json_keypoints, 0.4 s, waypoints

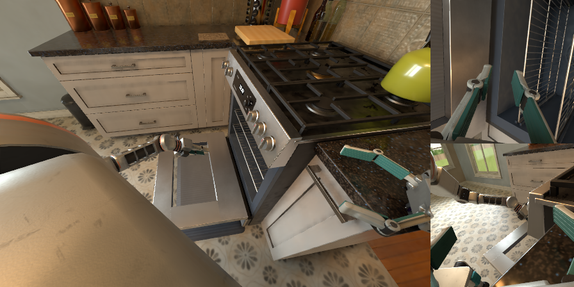R 503 -73 948, -10 98 -14, 99 10 -1, 144. L 637 444 514, 67 -38 -64, 38 -57 73, 34. Camera 208 48 1229, 54 39 -74, 59 -81 0
{"right": {"points": [515.3, -191.4, 964.8, 421.7, -81.5, 948.5, 584.7, -65.0, 947.1]}, "left": {"points": [557.4, 490.1, 590.8, 647.4, 428.7, 533.7, 627.0, 459.3, 494.2]}}

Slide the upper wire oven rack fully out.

{"right": {"points": [516.6, -194.9, 947.6, 423.3, -83.7, 942.0, 586.4, -67.9, 936.3]}, "left": {"points": [641.0, 383.8, 612.1, 729.9, 301.6, 590.7, 716.5, 317.8, 540.9]}}
